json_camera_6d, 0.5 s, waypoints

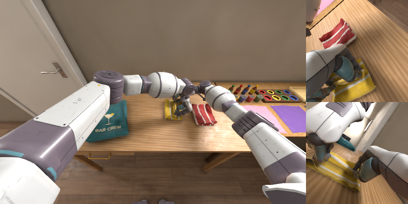R 194 -12 953, -50 57 65, -86 -38 -33, 0, tips 21 48 152, 31 67 154, 6 65 154. L 190 90 856, -50 57 66, -87 -37 -33, 0, tips 21 -41 153, 29 -60 154, 6 -58 153. Base. Head 0 49. Camera 1547, 0 -66 -75
{"right": {"position": [0.194, -0.012, 0.953], "rotation": [-0.052, 0.726, -0.685, -0.864, -0.377, -0.334], "gripper": 0.000, "thumb": [0.021, 0.048, 0.152], "index": [0.031, 0.067, 0.154], "middle": [0.006, 0.065, 0.154]}, "left": {"position": [0.190, 0.090, 0.856], "rotation": [-0.054, 0.733, -0.678, -0.866, -0.372, -0.334], "gripper": 0.000, "thumb": [0.021, -0.041, 0.153], "index": [0.029, -0.060, 0.154], "middle": [0.006, -0.058, 0.153]}, "base": [0.000, 0.000, 0.000], "head": [0.001, 0.848]}

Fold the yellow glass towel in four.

{"right": {"position": [0.197, -0.014, 0.954], "rotation": [-0.056, 0.728, -0.683, -0.897, -0.337, -0.286], "gripper": 0.056, "thumb": [0.022, 0.020, 0.153], "index": [0.030, 0.096, 0.155], "middle": [0.006, 0.094, 0.155]}, "left": {"position": [0.192, 0.090, 0.857], "rotation": [-0.058, 0.736, -0.674, -0.898, -0.334, -0.287], "gripper": 0.054, "thumb": [0.021, -0.020, 0.153], "index": [0.030, -0.094, 0.155], "middle": [0.006, -0.095, 0.154]}, "base": [0.000, 0.000, 0.000], "head": [0.001, 0.848]}
